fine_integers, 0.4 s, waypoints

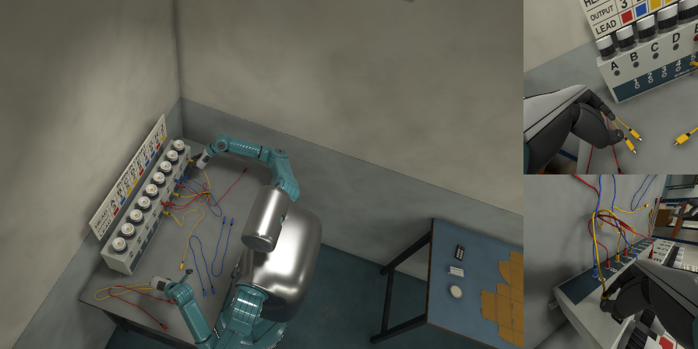R 557 -426 146, 76 -21 -61, -2 94 -34, 0, tips 15 36 123, 17 57 125, 7 45 63. L 416 186 135, 9 -31 -95, -99 -15 -5, 12, tips 15 -28 124, 15 -66 125, 6 -44 74. Base. Camera 76 561 1726, 6 -55 -83, -94 -31 14
55681,-42568,14554,-2036,22470,-3872,0,1518,3612,12345,1669,5717,12504,680,4453,6321,41607,18582,13546,22147,-19246,4154,1200,1497,-2777,12410,1515,-6593,12532,628,-4359,7414,0,0,0

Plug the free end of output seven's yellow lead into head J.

57073,-42994,14892,-2026,22452,-3889,30,1992,6641,10898,2195,2671,10848,674,4404,6340,41578,18582,13532,22145,-19245,4157,1198,1483,-2771,12410,1456,-6603,12558,622,-4350,7413,-1,-2,0
